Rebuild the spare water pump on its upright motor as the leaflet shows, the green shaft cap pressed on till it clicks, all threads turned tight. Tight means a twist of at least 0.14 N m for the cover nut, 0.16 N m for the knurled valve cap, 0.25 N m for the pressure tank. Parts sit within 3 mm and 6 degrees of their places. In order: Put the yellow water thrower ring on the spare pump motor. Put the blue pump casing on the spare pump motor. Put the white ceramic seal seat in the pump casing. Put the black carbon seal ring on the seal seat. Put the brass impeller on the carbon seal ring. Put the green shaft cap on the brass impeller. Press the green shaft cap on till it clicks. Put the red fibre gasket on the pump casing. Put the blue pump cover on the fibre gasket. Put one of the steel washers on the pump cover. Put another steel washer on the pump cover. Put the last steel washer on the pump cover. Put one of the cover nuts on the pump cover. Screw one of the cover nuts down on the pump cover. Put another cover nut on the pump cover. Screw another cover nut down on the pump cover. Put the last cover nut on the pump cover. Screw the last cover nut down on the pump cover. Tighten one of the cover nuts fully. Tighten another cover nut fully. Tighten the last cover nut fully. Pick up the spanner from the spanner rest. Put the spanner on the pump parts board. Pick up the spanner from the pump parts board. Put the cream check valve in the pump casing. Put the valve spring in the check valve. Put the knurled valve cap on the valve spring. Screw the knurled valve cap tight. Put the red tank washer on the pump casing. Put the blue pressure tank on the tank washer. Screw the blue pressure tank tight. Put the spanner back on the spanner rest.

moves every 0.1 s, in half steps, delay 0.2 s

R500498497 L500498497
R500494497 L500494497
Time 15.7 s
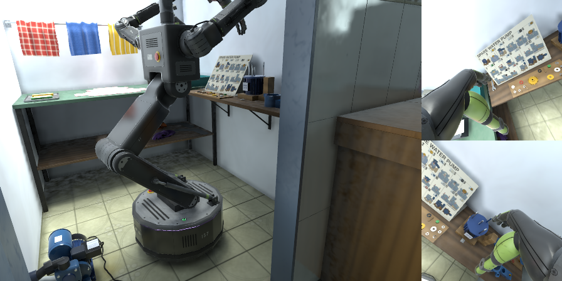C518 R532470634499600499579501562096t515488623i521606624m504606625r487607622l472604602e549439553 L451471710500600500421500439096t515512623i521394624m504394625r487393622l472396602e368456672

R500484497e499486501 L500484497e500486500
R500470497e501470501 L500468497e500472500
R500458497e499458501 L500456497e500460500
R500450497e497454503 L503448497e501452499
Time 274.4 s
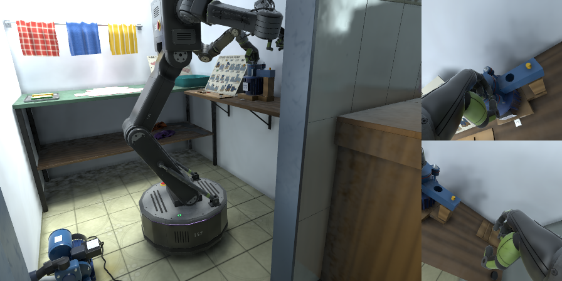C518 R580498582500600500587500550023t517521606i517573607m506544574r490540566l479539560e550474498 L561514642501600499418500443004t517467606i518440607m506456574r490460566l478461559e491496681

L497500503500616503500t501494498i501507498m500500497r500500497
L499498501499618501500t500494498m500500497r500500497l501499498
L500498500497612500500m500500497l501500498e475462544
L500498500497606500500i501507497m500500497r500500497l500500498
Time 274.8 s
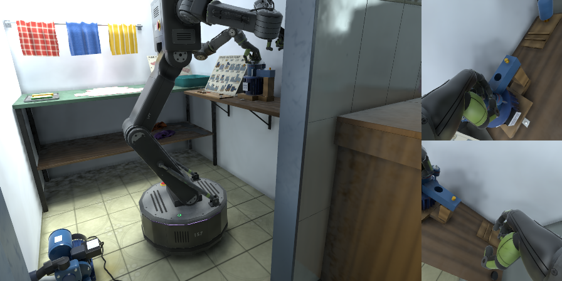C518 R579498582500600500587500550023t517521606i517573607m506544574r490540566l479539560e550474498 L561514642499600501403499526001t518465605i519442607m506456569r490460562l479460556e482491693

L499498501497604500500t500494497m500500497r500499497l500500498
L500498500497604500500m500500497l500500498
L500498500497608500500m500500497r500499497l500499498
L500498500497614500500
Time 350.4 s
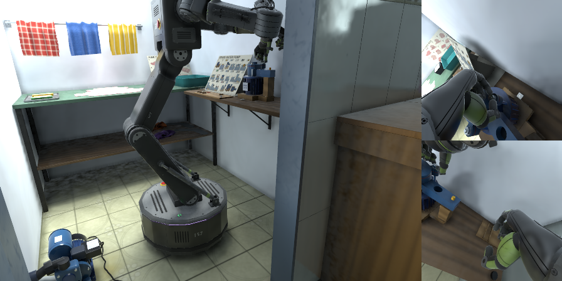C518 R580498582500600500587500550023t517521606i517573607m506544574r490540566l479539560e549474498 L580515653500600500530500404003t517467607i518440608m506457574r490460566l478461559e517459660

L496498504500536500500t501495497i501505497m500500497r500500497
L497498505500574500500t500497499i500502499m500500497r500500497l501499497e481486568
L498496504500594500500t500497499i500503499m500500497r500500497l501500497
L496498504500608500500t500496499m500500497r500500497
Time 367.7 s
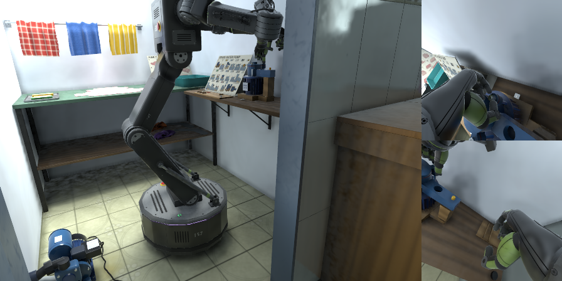C518 R580498582500600500587500550023t517521606i517573607m506544574r490540566l479539560e550475498 L580515653500600499506499400004t517468607i518439608m507457573r490460564l478461558e515458667

L496498501501468499500t501499498i500502498m500499499r500499499l501499499
L496498504500518500500t501496497i501505497m500500497r500500497l501499497e495492515
L496498504500562500500t501494497i501506497m500500497
L497496505500586500500t501493498i501506498m500500497r500500497l501500497
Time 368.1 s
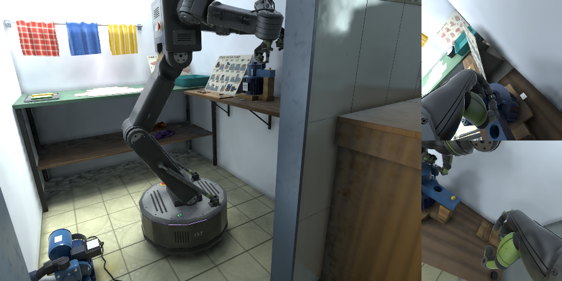C518 R580498582500600500587500550023t517521606i517573607m506544574r490540566l479539560e550475499 L580515653500600500532500405004t518467605i518440607m507456573r490460565l479461558e517460659

L498498504500602500500i501506498m500500497r500500497e461482586
Re500500500 L498496504500612500500t500493498m500500497l500500498
L498498504497618500500i501506498m500500497r500500497l500500498e442478595
L498498504499618501500t500493497i501507497m500500497l500500498
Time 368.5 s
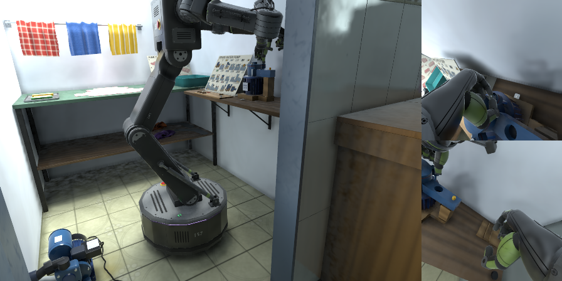C518 R580498582500600500587500550023t517521606i517573607m506544574r490540566l479539560e550474498 L580515653500600501461501408001t518466606i519442607m507456569r490460561l479461555e509456677

L498498504500618500500m500500497r500499497l500499498
L500498503499610499500t500495498i501505498l500500499e441494563
L499498501499570499500t500499499i501502499m500500501r500500501l500500501
L497498500499516499500t500502500i500499500m500500502
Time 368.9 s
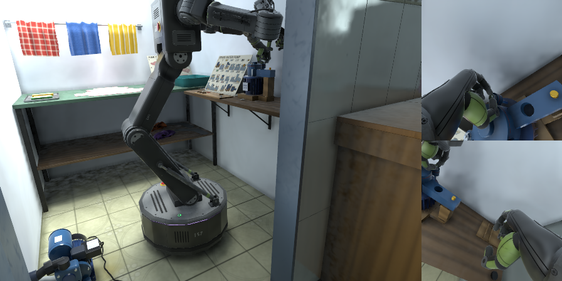C518 R579498582500600500587500550023t517521606i517573607m506544574r490540566l479539560e550475498 L580515654500600501405500468001t519465606i518442607m507456565r491459558l479460553e496453694

L496500498499452501500t500504500i500497499
L496500498499406501500t500504501i500496499
L497498497501386499500t500502500i500497500e566506427
Re500496503 L497498497501380499500
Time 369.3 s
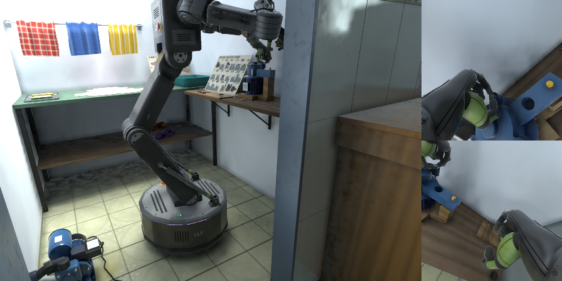C518 R579498582500600500587500550023t517521606i517573607m506544574r490540566l479539560e550475498 L579515654499600499416499446006t519469606i519439607m507456567r491460560l479460554e500454690

L497496497501380499500t499501500m500500503r500500502l501501502
L497496497501382499500t499495501i500504501m500500507r499500506l500501505
L496502498501390501500
L496498498501398501500i500504500l500500503
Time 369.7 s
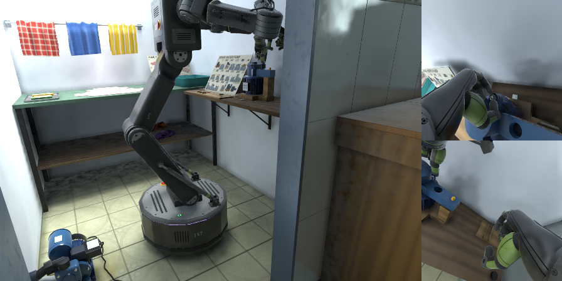C518 R580498582500600500587500550023t517521606i517573607m506544574r490540566l479539560e550474498 L580515653501600500497500400005t518468607i519439608m507457572r490460564l479461558e512457672

L494498500501428501500t500500499i500501499
L494500500500468500500t500497497i500504498m500500498r500499498l501499499
L494500503500518500500t501493495i501507496m500500497r500500497l501500497
L496498504500560500500m500500497l501500497e478488560
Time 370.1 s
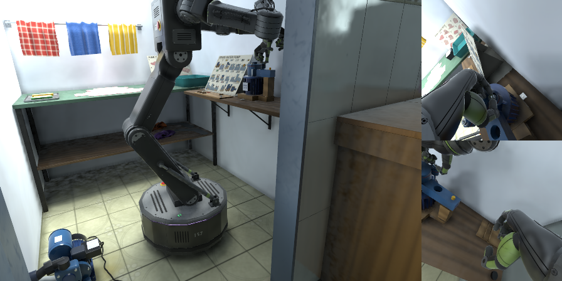C518 R580498582500600500587500550023t517521606i517573607m506544574r490540566l479539560e550474498 L580515653500600500538500407003t518466606i518441608m507456574r490460565l479461559e518460657

L498498504500588500500i501507497m500500497r500500497l501500497
L500498506499602499500m500500497r500500497l500500498
L498498504499612499500t501492497m500500497l500500498e451478595
L500498503500618500500m500500497r500500497l500500498
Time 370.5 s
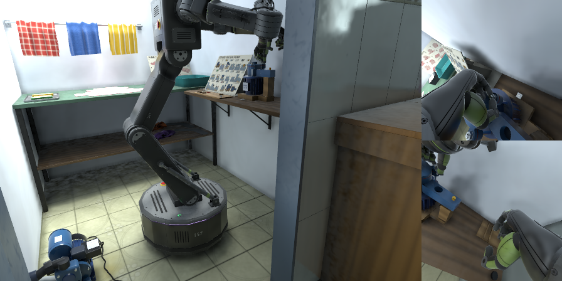C518 R579498582500600500587500550023t517521606i517573607m506544574r490540566l479539560e550474498 L579515653500600500481500402002t517466606i518442607m507456570r490460562l479461555e512457673

L500498503499618501500t501492496m500500497l500499498
L500498503499618501500e436490576
L499498501499608499500m500500497r500499498l500499498
L499498501499566499500
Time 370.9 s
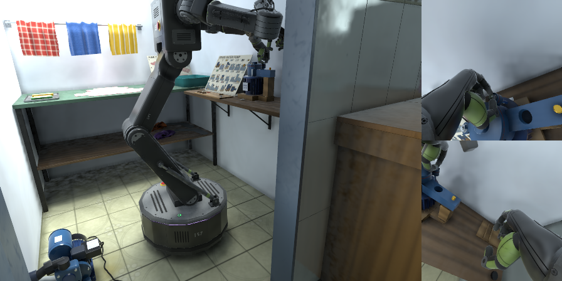C518 R579498582500600500587500550023t517521606i517573607m506544574r490540566l479539560e550475498 L580515654499600500413500451002t518466606i518442608m507456566r490460559l479460553e499454691

hold
Lt500494498m500499498r500499498l500499499
Lt500495498
Lr500499499
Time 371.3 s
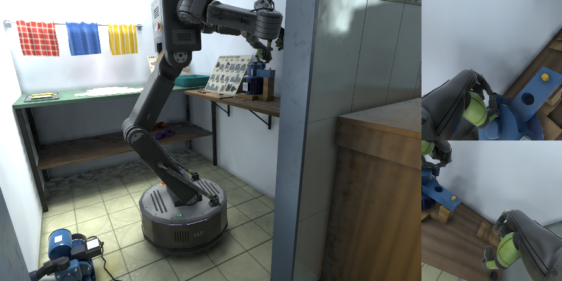C518 R579498582500600500587500550023t517521606i517573607m506544574r490540566l479539560e550475498 L580515654500600500402500478001t518464606i518442608m507456563r490458557l478459551e494454695

Li501506497
L496498498500502500500t500498499i500502499m500500501
Lt500501500i500499500r500501501
L496498498500472500500t500503500i500497500
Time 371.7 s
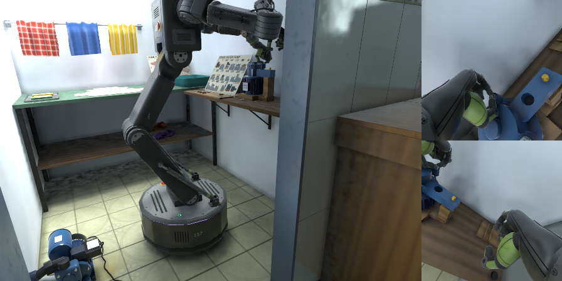C518 R580498582500600500587500550023t517521606i517573607m506544574r490540566l479539560e550475498 L580515654500600500402500478001t518464606i518442608m507455563r490458556l478459551e494454695

L497500500500424500500t500506500i499495500l500501501e543498459
L497498497500392500500t500505500
L499498499501382499500m500501502r500500501l501501502
L497498497503380500500m500501505r500500503l501501503
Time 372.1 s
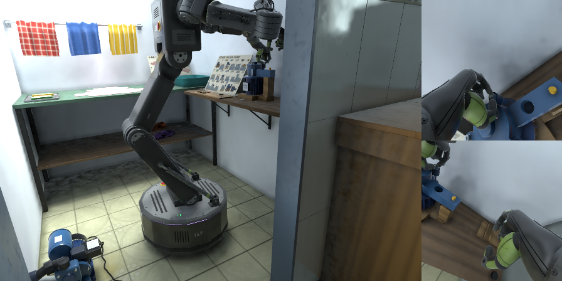C518 R579498582500600500587500550023t517521606i517573607m506544574r490540566l479539560e550475498 L579515654500600499422500437008t517469606i518437608m507455564r490459557l478459552e501454688

L496496498501380501500t500500501i500501500m499501510r500500507l501501507e562516399
L496498498501386501500t500496501i501505500r500501508l500501507
L496498498503396500500
L493500498501412501500t500496500i500505500
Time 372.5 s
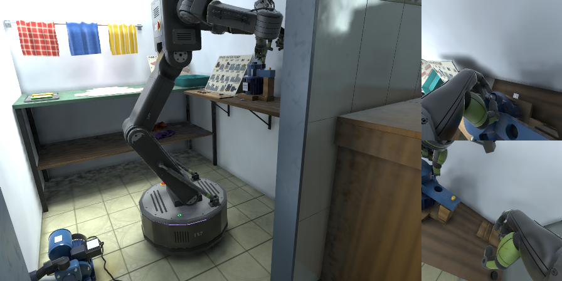C518 R580498582500600500587500550023t517521606i517573607m506544574r490540566l479539560e550474498 L580515653500600500507500400006t517468606i518438608m506457573r490460565l479461559e514457669

L494498500500446500500t501499499i500501499l501500500
L496498501500488500500t500497498i500503498m500500498r500499498l501500498
L497498505501536499500t500493496i501506496m500500497r500500497l501500497
L497498505501574499500t500494497i501506497e476486572
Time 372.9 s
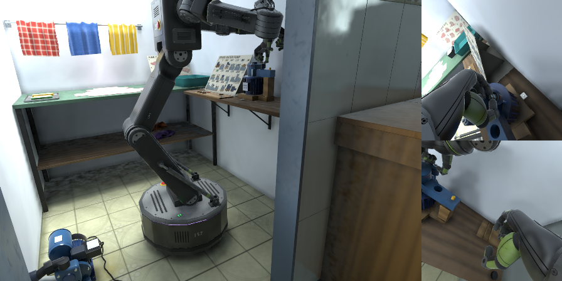C518 R580498582500600500587500550023t517521606i517573607m506544574r490540566l479539560e550474498 L580515653499600500537500407003t518466606i518441607m506456574r490460566l479461559e518460657

L497498505499594499500m500500497r500500497l501500497
L498498504499608501500t501493497i501507497m500500497r500500497
L498498504499616501500m500500497l500500498e450480591
L498498504500618500500t501492496m500500497r500500497l500500498
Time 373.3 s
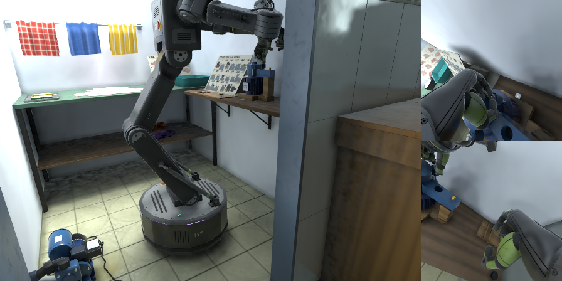C518 R579498582500600500587500550023t517521606i517573607m506544574r490540566l479539560e550474498 L580515653500600500474500403003t517466606i518441607m506456570r490460562l480461556e511457675

Re501500499 L500498503500620500500m500500497l500500498e436484584
L499498501499620501500
L499498501499596499500t500497499i500502499m501500500
L497496500497550497500t500503502i500498501m500500502r500500502l500500501
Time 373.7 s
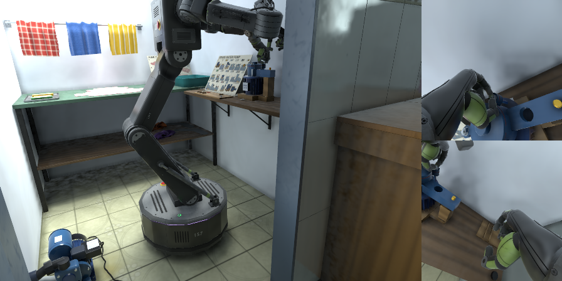C518 R579498582500600500587500550023t517521606i517573607m506544574r490540566l479539560e550474498 L580515654499600501409499458000t518463605i519442607m506456566r491460559l479461554e498454692

L496496498499490499500t499506502i499495501e504496496
L496498498500432500500t499508502i499494501
L497500497500396500500i499496500m500500501l500500501
L499498496501382499500t500502500m500500502r500500502l500500502e567508422
